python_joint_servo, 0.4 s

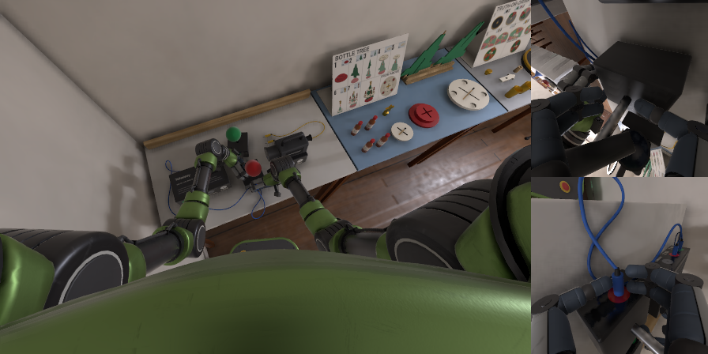R joints -20 1 73 6 -68 -86, 406 14 34, -12 71 -69, -22 66 72, 16, tips 0 -17 126, 12 16 130, -12 16 130. L joints -7 8 71 26 -60 -158, 473 42 80, -36 -60 -72, 87 6 -49, 39, tips 0 27 128, 12 -29 131, -12 -29 131. Torso joints 784. Base. Camera 84 -4 984, 37 -3 -93, -9 -100 0
right.servo_j([-0.348, 0.009, 1.277, 0.104, -1.194, -1.502])
right.gripper.move(0.016)
right.move_thumb(0.000, -0.017, 0.126)
right.move_index(0.012, 0.016, 0.130)
right.move_middle(-0.012, 0.016, 0.130)
left.servo_j([-0.121, 0.138, 1.232, 0.450, -1.054, -2.758])
left.gripper.move(0.039)
left.move_thumb(0.000, 0.027, 0.128)
left.move_index(0.012, -0.029, 0.131)
left.move_middle(-0.012, -0.029, 0.131)
torso.move(0.784)
base.move(0.000, 0.000, 0.000)

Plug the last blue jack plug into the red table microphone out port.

right.servo_j([-0.348, -0.005, 1.295, 0.104, -1.200, -1.501])
right.gripper.move(0.010)
right.move_thumb(0.000, -0.016, 0.129)
right.move_index(0.012, 0.011, 0.130)
right.move_middle(-0.012, 0.010, 0.130)
left.servo_j([-0.121, 0.159, 1.169, 0.464, -1.050, -2.771])
left.gripper.move(0.060)
left.move_thumb(0.000, 0.053, 0.134)
torso.move(0.783)
